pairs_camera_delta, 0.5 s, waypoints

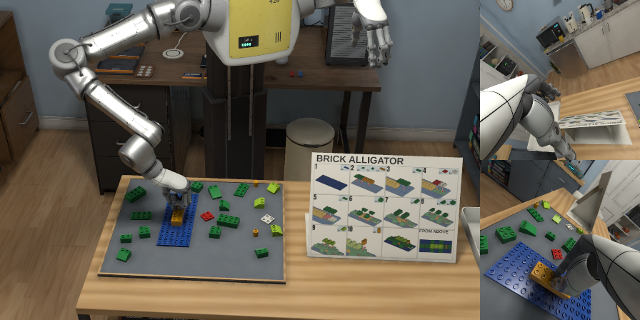R -187 140 1800, 0 82 58, 100 3 -5, 0, tips 17 38 134, 18 57 136, 7 47 80, -11 43 72. L 321 -279 1539, -1 81 59, -36 -55 76, 104, tips 9 10 133, 25 -112 135, 6 -113 135, -11 -113 131. Base. Camera 1222, 1 -81 -58

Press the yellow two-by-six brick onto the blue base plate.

R: position x=+0 y=+16 z=+14 rotation rx=+0.1 ry=+0.0 rz=+0.0 grip=+1 thumb thumb_x=+1 thumb_y=+10 thumb_z=-2 index index_x=+2 index_y=-11 index_z=-3 middle middle_x=+0 middle_y=+0 middle_z=-3 ring ring_x=+0 ring_y=+0 ring_z=-3 | L: position x=+1 y=-1 z=+1 rotation rx=-0.1 ry=+0.0 rz=+0.0 | base forward=+0 left=+0 turn_left=+0.0
